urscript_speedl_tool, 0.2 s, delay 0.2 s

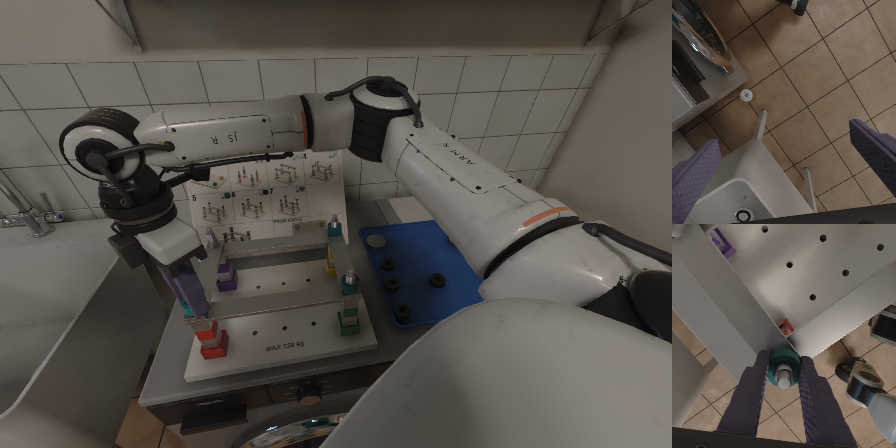R -231 355 261, 0 100 0, 82 0 -57, 29. L -404 235 -28, 0 100 0, -27 0 -96, 128. Base. Head -46 37. Camera 521, 0 60 80, 100 0 0

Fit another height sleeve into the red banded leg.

speedl(in_tool([0.000, 0.000, 0.000, -0.01, -0.01, 0.00]), a=5) # right
rq_move(176) # right
speedl(in_tool([0.000, 0.000, 0.000, 0.00, 0.00, 0.00]), a=5) # left
rq_move(0) # left
set_base([0.000, 0.000, 0.00])
set_head([0.00, 0.00])
